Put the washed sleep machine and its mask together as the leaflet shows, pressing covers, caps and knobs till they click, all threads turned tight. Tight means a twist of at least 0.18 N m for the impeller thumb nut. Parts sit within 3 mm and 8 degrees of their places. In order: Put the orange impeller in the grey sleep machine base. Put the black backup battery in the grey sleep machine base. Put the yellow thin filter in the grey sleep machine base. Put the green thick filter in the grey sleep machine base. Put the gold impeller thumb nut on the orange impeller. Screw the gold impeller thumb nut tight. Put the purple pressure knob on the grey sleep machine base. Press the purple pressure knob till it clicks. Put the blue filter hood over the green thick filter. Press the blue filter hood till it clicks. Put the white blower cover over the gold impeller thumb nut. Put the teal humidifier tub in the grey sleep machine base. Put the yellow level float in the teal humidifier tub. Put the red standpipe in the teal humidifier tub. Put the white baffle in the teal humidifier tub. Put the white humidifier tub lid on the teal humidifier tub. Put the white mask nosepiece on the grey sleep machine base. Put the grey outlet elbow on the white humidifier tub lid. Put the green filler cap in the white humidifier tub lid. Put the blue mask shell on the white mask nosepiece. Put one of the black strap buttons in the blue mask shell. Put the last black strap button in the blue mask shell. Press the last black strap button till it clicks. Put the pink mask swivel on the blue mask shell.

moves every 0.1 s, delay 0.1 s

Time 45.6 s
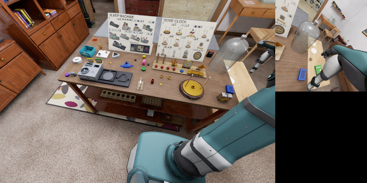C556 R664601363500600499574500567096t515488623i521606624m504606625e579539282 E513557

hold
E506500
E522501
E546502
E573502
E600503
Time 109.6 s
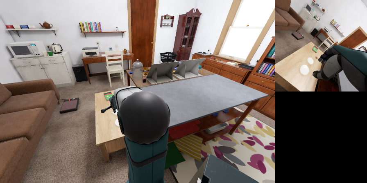C532 R458627397491597521465477591038t515520625i521573625m504574625e504537291 E451533

B531497418
B531497419
B530497421
B529497423
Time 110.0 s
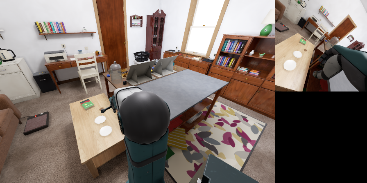C532 R458627397491597521465477591038t515520625i521573625m504574625e504537291 E451533

B528497426
B527497429
B525497433
B524497438
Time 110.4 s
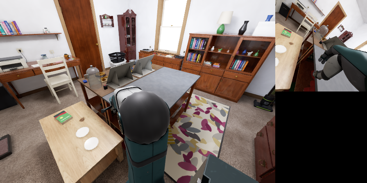C532 R458627397491597521465477591038t515520625i521573625m504574625e504537291 E451533

B523498442
B522498447
B520498450
B518498454
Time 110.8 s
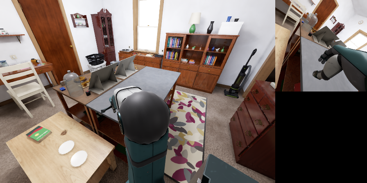C532 R458627397491597521465477591038t515520625i521573625m504574625e504537291 E451533

R500500500 B516498459
B514498464
B512498469
B510498474
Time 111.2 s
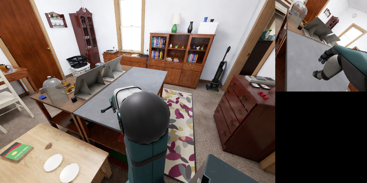C532 R458627397491597521465477591038t515520625i521573625m504574625e504537291 E451533

B508499478
B507499483
R500500499 B505499487
B502499492
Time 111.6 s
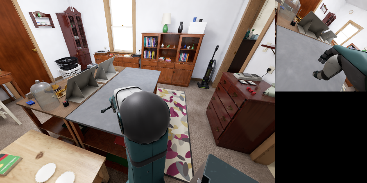C532 R458627397491597521465477591038t515520625i521573625m504574625e504537291 E451533

hold
R500499500
hold
hold
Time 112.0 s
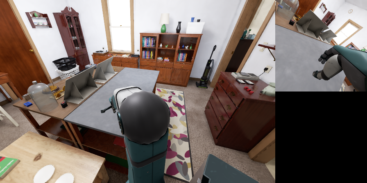C532 R458627397491597521465477591038t515520625i521573625m504574625e504537291 E451533

hold
hold
hold
B500500500 E501501
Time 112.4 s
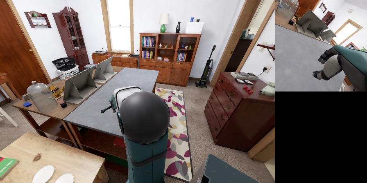C532 R458627397491597521465477591038t515520625i521573625m504574625e504537291 E451533

E516508
E545522
E578539
E603551
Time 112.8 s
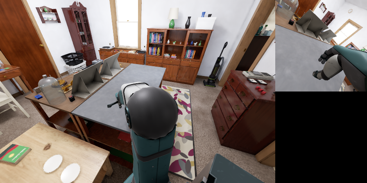C535 R475626401493597522474477594038t515520625i521573625m504574625e510536291 E457535

E610555
E598549
E568534
hold
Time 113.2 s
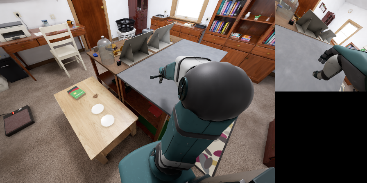C548 R550622398503597522517477596038t515520625i521573625m504574625e534532283 E482548

hold
hold
hold
hold
hold
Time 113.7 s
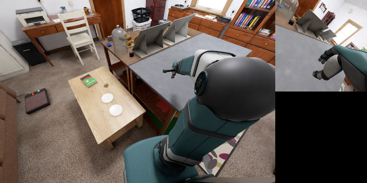C550 R563621394505597522525477594038t515520625i521573625m504574625e538532281 E487551

hold
B500500505
B501500515
B502500529
R499500500 B503500542
R499500500 B504500554
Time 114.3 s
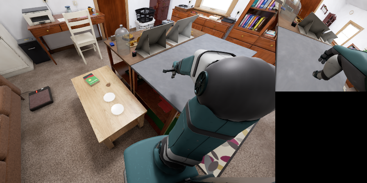C550 R563621394505597522525477594038t515520625i521573625m504574625e538532281 E487551

B505500563
B505500571
R499500500 B506500575
B506500576
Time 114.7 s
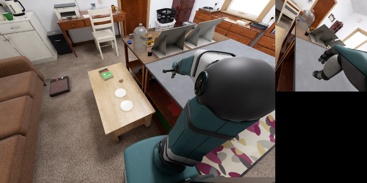C550 R563622394505597522525477594038t515520625i521573625m504574625e538532281 E487551

B506500576
B506500572
B506500566
B505500557
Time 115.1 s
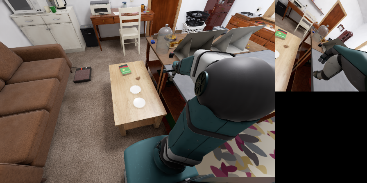C550 R563621394505597522525477594038t515520625i521573625m504574625e538531281 E487551

B504500546
R501499500 B503500533
B502500519
B502500504
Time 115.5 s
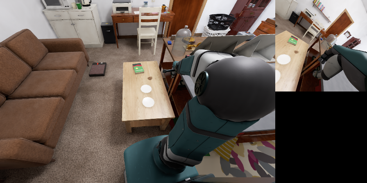C550 R563621394505597522525477594038t515520625i521573625m504574625e538531281 E487551

R501500500 B507500488
B514499472
B523499460
R500501501 B530499451
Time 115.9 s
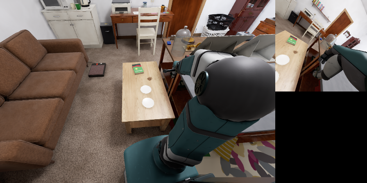C550 R563621394505597522525477594038t515520625i521573625m504574625e538531281 E487551

R501501500 B534498443
B537498435
B539498433
B538498433
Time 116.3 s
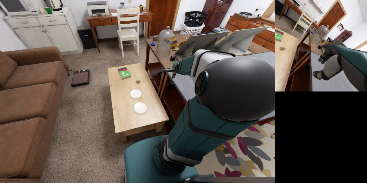C550 R564621394505597522525477594038t515520625i521573625m504574625e538532281 E487551

B535498436
B530499445
B524499458
R500499499 B516500471
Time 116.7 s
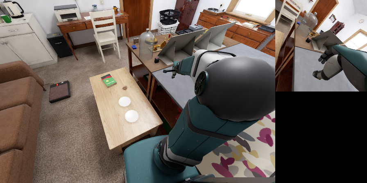C550 R564622394505597522525477594038t515520625i521573625m504574625e538532281 E487551

R500499499 B508500485
R499499499
hold
hold
